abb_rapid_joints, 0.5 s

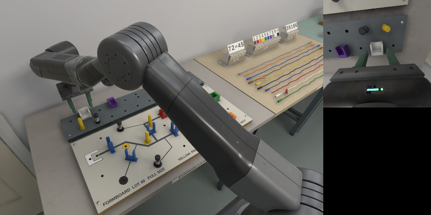R joints -25 68 35 0 77 26, 741 246 51, 0 0 -100, 1 100 0, 54. Torso joints 434. Base. Camera 100 306 591, 60 -41 -69, -55 -83 2
MoveAbsJ [-25.0,67.6,35.4,0.0,76.6,25.5], vmax, fine, tool0;
g_MoveTo 54.0;
Set_torso [433.8];
Set_base [0.0,0.0,0.0];

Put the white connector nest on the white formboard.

MoveAbsJ [-25.0,69.3,36.3,0.0,74.2,25.5], vmax, fine, tool0;
Set_base [0.1,0.0,0.0];
